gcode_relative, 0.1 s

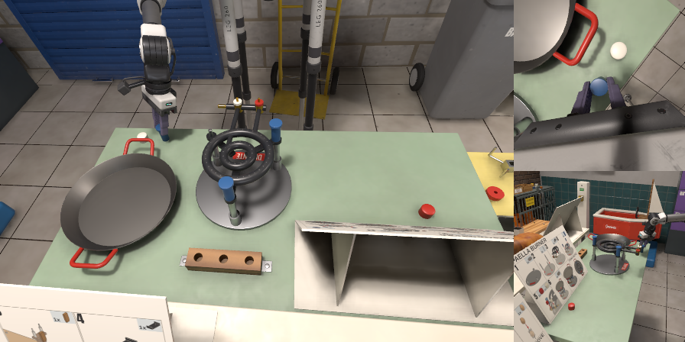R 544 -333 48, 19 -22 -96, -74 -67 0, 28. Base. Camera 1148 4 616, -61 -7 -79, -3 100 -7

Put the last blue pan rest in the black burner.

G91 G1 X0.8 Y1.3 Z10.5 A0.2 B0.1 C0.3 S18.3
